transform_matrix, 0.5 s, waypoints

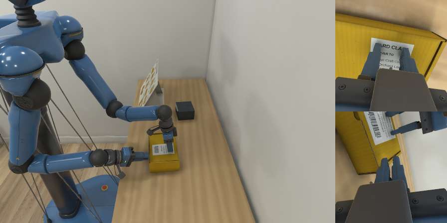R 444 -134 108, 89 32 -32, 37 -9 92, 9. L 565 -47 87, 13 1 -99, 5 -100 0, 36. Base. Camera 525 -872 903, 3 81 -58, 100 -3 0
right matrix: -0.269 0.370 0.889 0.444 0.943 -0.088 0.322 -0.134 0.197 0.925 -0.325 0.108; gripper: 0.009
left matrix: 0.990 0.054 0.127 0.565 0.053 -0.999 0.006 -0.047 0.127 0.000 -0.992 0.087; gripper: 0.036
base: 0.000 0.000 0.000

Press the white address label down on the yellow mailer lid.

right matrix: 0.106 0.311 0.944 0.467 0.975 -0.221 -0.036 -0.209 0.198 0.924 -0.327 0.133; gripper: 0.049
left matrix: 0.991 0.054 0.124 0.530 0.053 -0.999 0.009 -0.046 0.124 -0.002 -0.992 0.082
